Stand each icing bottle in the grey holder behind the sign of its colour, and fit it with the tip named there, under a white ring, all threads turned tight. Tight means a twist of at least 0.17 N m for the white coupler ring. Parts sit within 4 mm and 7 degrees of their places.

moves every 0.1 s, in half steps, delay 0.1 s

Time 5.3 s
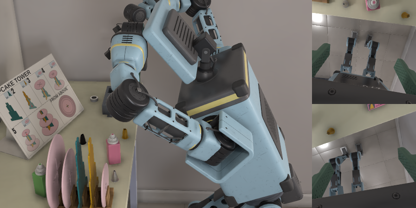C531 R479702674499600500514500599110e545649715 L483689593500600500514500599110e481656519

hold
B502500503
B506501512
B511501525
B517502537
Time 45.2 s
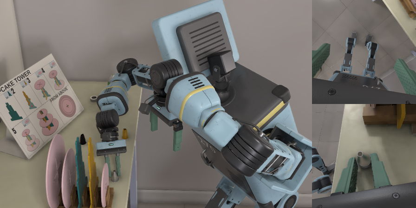C531 R462769572514574434402500479024e473715681 L509689519500600500446500584110e556657462

hold
hold
hold
R500488500
R500472506
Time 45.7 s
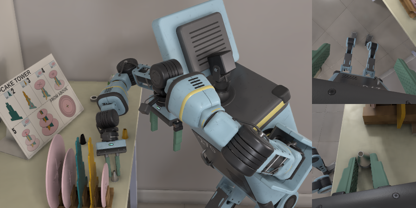C531 R462769572514574434402500479022e473715681 L509689519500600500446500584110e556657462

R498462532500506500500
R495458564500512500500
R493458585500518500500
R493462596499520499500e594416557
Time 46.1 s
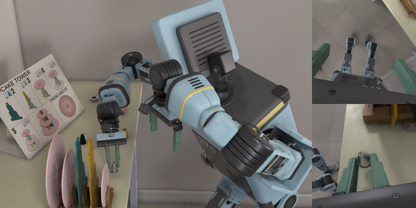C531 R461762579510574434401500484022e479707688 L509689519500600500446500584110e556657462

R491464600499520499500e604424550
R490462602500522500500
R490464602500520500500
R490464602500520500500
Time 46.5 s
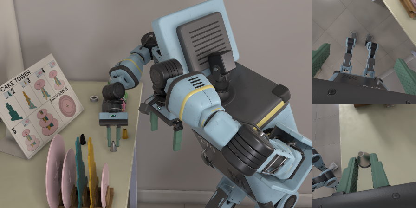C531 R459753601499574433400499500022e501689699 L509689519500600500446500584110e556657462

R490464602500520500500
R490464602499520499500
R490464602500520497500
R491466603501522499500
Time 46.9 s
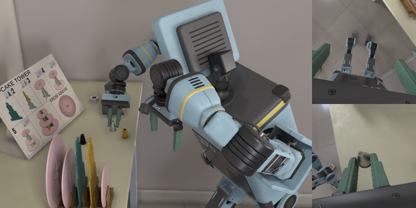C531 R457745624489574433401499516022e525683702 L509689519500600500446500584110e556657462

R491466603500522500500
R490464604500520500500
R488464603500520500500e550524499
R488464603501520501500e540544503
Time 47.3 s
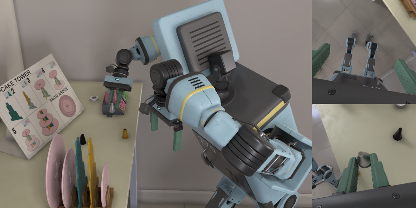C531 R455737647478574436405500532022e541682702 L509689519500600500446500584110e556657462

R490468604501522499500e531540503
R490472604501522499500e517536503
R488480606500522500500e511532503
R488488609500522500500e504518501
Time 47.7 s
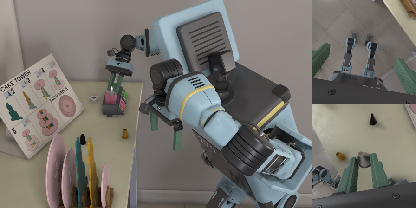C531 R453729671468574440412500547022e548691702 L509689519500600500446500584110e556657462

R490500610500520500500
R490510610501520501500
R488514609503522500500
R488516609501522499500
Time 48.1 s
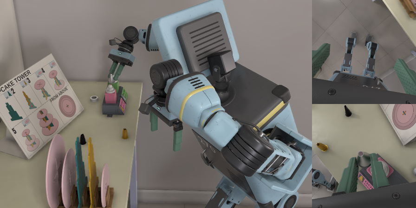C531 R451729695459573446420500560022e548695703 L509689519500600500446500584110e556657462

R490514602500520500500
R491514592500518500500
R493510565503512500500
R495506541503508500500
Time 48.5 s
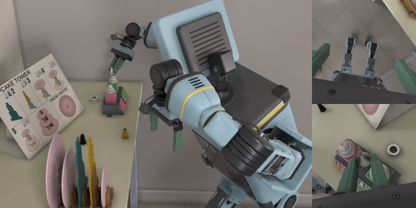C531 R450732718452573453430500572022e542697704 L509689519500600500446500584110e556657462

R497502517
R499502504500502500500
hold
R500500500
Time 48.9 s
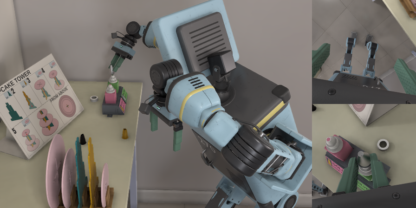C531 R449733723450574455433500574022e540697704 L509689519500600500446500584110e556657462

R500500500
R500508500499500501500
R500516500
R501520501499500501500
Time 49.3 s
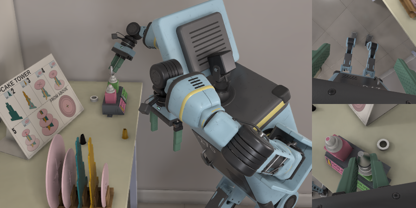C531 R449734723449573455433500574022e540698704 L509689519500600500446500584110e556657462

R501520501
R503522500
R501526501
R499512501
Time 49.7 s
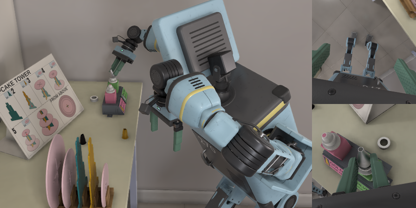C531 R450738723449573454433500575022e541701704 L509689519500600500446500584110e556657462

hold
hold
hold
R499506499501500499521
hold
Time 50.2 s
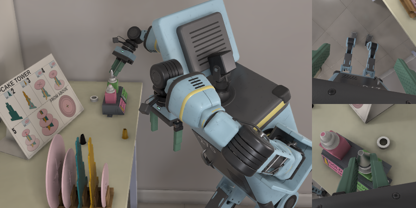C531 R450738723448572454433499575021e541701704 L509689519500600500446500584110e556657462

hold
hold
R500496500
R500486500e496488501
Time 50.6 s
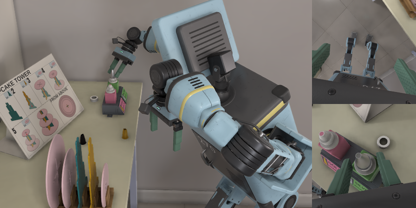C531 R449739723449573455433500575042e541701704 L509689519500600500446500584110e556657462

R500472500e497480500
R501446501e494472500
R503428494501500499504
R509448461507502490500
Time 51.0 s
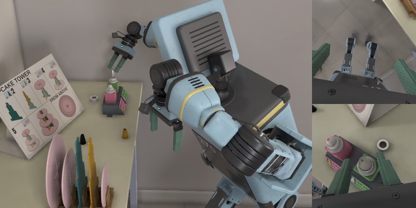C531 R449730723449573455433500574042e541697704 L509689519500600500446500584110e556657462

R518478424513504485500
R521496404516506482500
R523504400516506482500
R524516399514506480500e533472485
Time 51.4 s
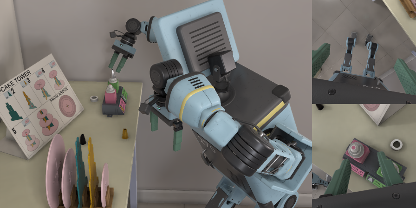C531 R453726706457583464436499577046e548687701 L509689519500600500446500584110e556657462

R523524400514506480500e520500495
R521532404513504482500e507522504
R521542407513504482500e493530510
R521546410514506480500e480508508
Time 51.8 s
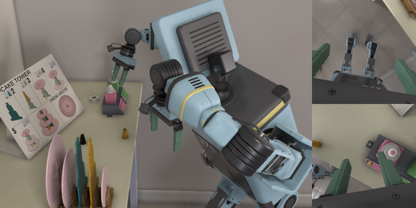C531 R458732684468592476439500579046e553685700 L509689519500600500446500584110e556657462

R521548413514506480500e467478504
R521550410513506482500e453466501
R523552408512506480500e435468502
R521550413512506480500e418474501
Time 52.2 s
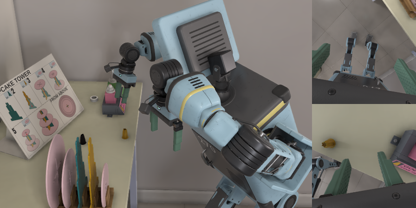C531 R462743664481597487443499582046e546683701 L509689519500600500446500584110e556657462

R521548413513504479500e400484503
R521546418512504480500e391488497
R517540428510506485500e395500493
R512528446506504489500e420508492
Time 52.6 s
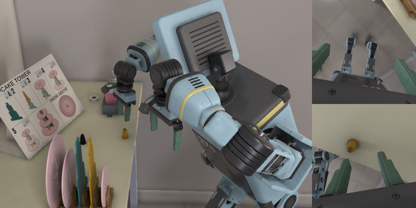C531 R467753646495600497446500584046e525678701 L509689519500600500446500584110e556657462

R508516468504502493500e451512495
R504508487
hold
R500500500
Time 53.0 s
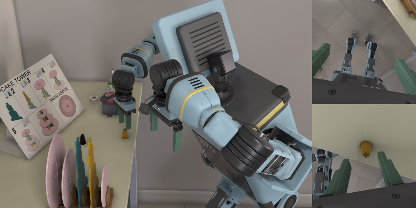C531 R468757639499600500447499585046e512680699 L509689519500600500446500584110e556657462

hold
hold
R499506501
R499516504
R499532504499500499500
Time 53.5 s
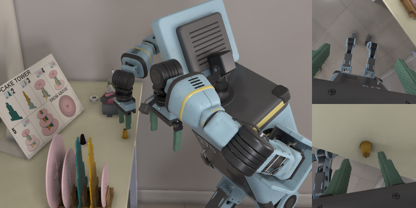C531 R468757639499600500447500585046e512680699 L509689519500600500446500584110e556657462

R497542503
R497548503
R499546501
R500534500
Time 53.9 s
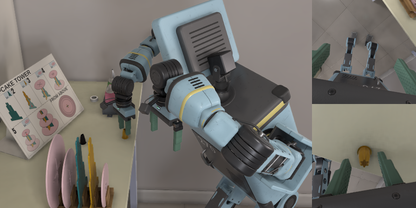C531 R468766640500600499447501585046e509681699 L509689519500600500446500584110e556657462

R500522500
R500510500
hold
hold
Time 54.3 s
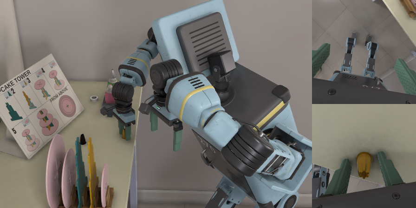C531 R468771640500600499447501585046e506683698 L509689519500600500446500584110e556657462

R500500500500500500475
hold
hold
hold
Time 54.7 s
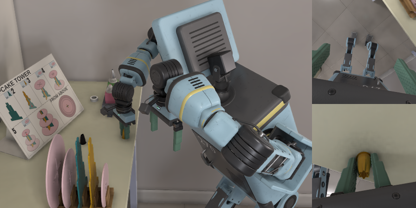C531 R468771640500600499447500585022e506682698 L509689519500600500446500584110e556657462

R500500500500500500497
hold
hold
R500500500500500500496
R500500500500500500508
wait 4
R500486500
R499470504
R493454524e539484506
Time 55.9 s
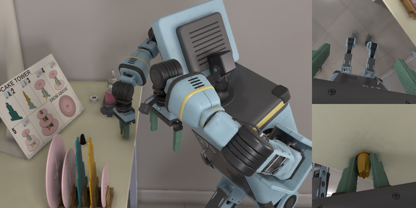C531 R468769641500600500447500585022e506682698 L509689519500600500446500584110e556657462

R484440549e559476507
R476432567e566474505
R475432577e562478501
R473432582e552484499
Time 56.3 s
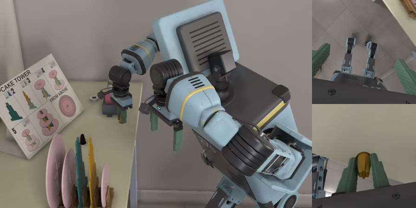C531 R464756652500600499447501585022e518677700 L509689519500600500446500584110e556657462

R470432582e541488499
R470434582e528492498
R472438583
R467448590
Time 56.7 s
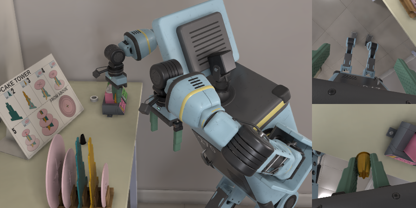C531 R458741670500600499447501585022e528675699 L509689519500600500446500584110e556657462

R467462593
R467482593
R470498587500500500500
R478504563
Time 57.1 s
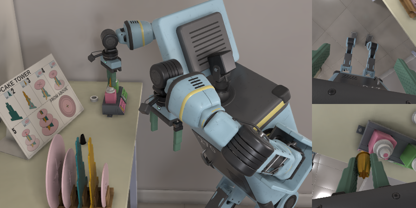C531 R451734690500600499447501585022e528674699 L509689519500600500446500584110e556657462

R487506538
R494504517
hold
hold
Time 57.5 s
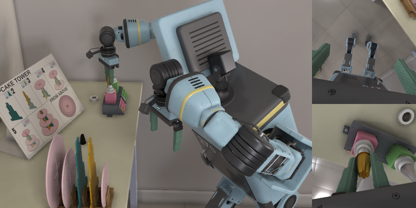C531 R448734698500600499447501585022e525676700 L509689519500600500446500584110e556657462

hold
hold
R499510499
R499518499
R499522499
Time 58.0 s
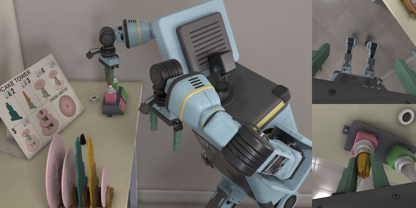C531 R448735698500600499447501585022e525676700 L509689519500600500446500584110e556657462

R499520499
R500520500
R500516500
R500510500
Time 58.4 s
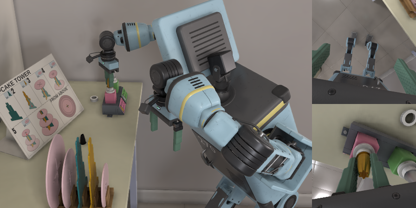C531 R448740698500600499447501585022e525677700 L509689519500600500446500584110e556657462

hold
hold
R500506500500500500520
hold
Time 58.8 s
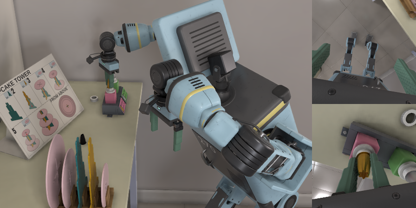C531 R448741698500600499447500585022e525677700 L509689519500600500446500584110e556657462

hold
hold
R500496500
R500486500
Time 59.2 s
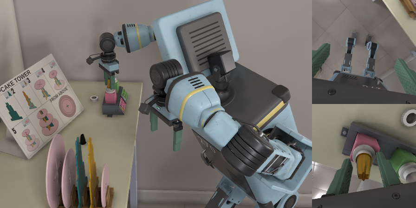C531 R448741698500600499447500585042e525677700 L509689519500600500446500584110e556657462

R500474500
R500450500e501496499
R499432501501496499515
R491430508500470500500
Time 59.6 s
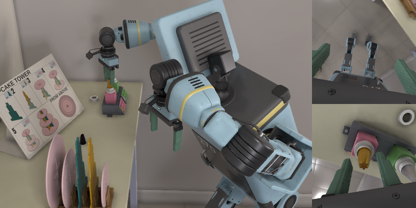C531 R448733698500600499447500585045e525676700 L509689519500600500446500584110e556657462

R481444518500444500500
R464470535500434500500
R450492549500432500500
R445508550500432500500
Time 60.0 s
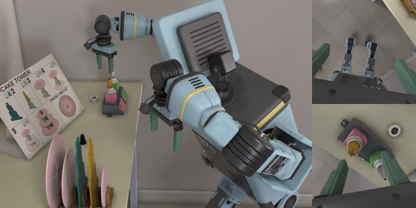C531 R442723703500600500417500556057e520677700 L509689519500600500446500584110e556657462

R450518549500430500500
R458530540500432500500
R465544533501432501500
R473560526501430501500
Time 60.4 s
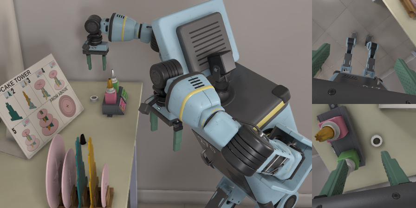C531 R432728713501600499400501507057e508683699 L509689519500600500446500584110e556657462

R478570521500430503500
R481576515499430501500
R486576514500432500500
R486576514501434501500
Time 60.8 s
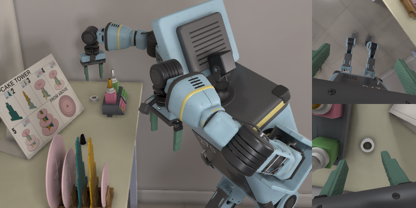C531 R428744717501600499410500456057e502689699 L509689519500600500446500584110e556657462

R486570514500438503500
R489552508499452501500
R493534507500468500500
R497514503
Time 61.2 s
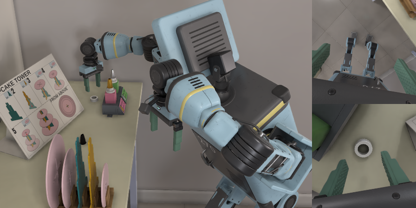C531 R425757720500600499436500424057e498694698 L509689519500600500446500584110e556657462

R500502500501496501500
hold
hold
R500508500
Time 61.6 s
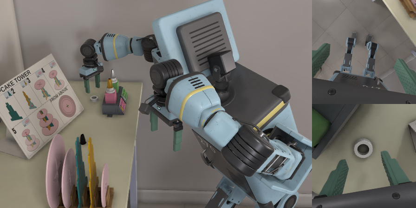C531 R425758720500600500439500421057e498694698 L509689519500600500446500584110e556657462

R501516499
R503528497
R503540500499502499500
R501546499
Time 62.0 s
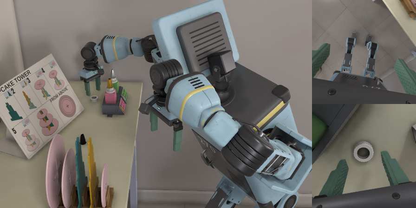C531 R425763720500600500438500421057e498695698 L509689519500600500446500584110e556657462

R500544500500500500500
R500532500
R500518500
R500508500
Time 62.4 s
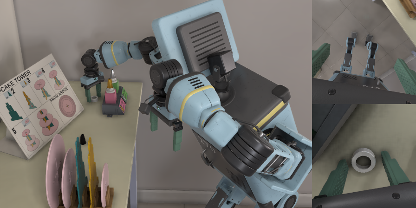C531 R425771720500600500438500421057e496697698 L509689519500600500446500584110e556657462

hold
R500500500
R500500500500500500478
hold
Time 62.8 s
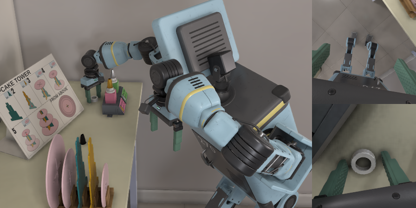C531 R425772720500600500438500421056e496697697 L509689519500600500446500584110e556657462

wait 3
R500500500500500500496
hold
hold
R500488500
R500474500
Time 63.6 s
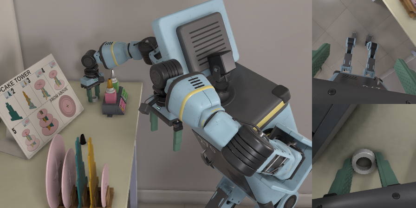C531 R425772720500600500438500421038e496697697 L509689519500600500446500584110e556657462

R500452500500498500500
R500430500500496500500
R501412501500494500500
R501404501500492500500
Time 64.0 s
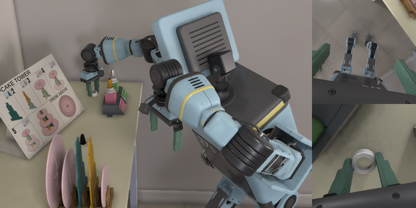C531 R425761720500600500439500420038e498694698 L509689519500600500446500584110e556657462

R500400500500492500500
R500402500499492499500
R504402501499492499500
R514410503500492500500
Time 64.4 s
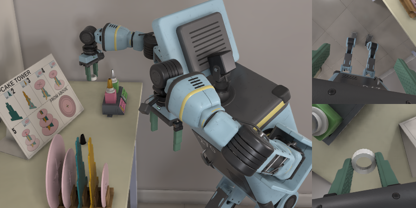C531 R425739720500600499444500417038e499691698 L509689519500600500446500584110e556657462

R547442508500492500500e542486512
R579478510500490500500
R589500511500492500500
R579508510499494499500
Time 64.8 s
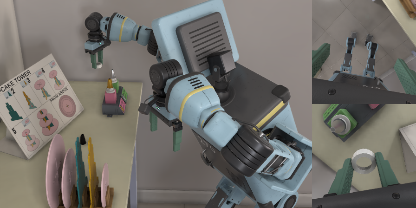C531 R435726721500600500450500413038e508687700 L509689519500600500446500584110e556657462

R555508505499496499500
R532504502
R516502502499498499500
hold
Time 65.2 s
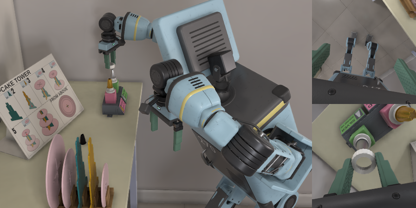C531 R448728723500600500453500412038e521686702 L509689519500600500446500584110e556657462

R500500500500500500500
hold
R500502500
R500510500
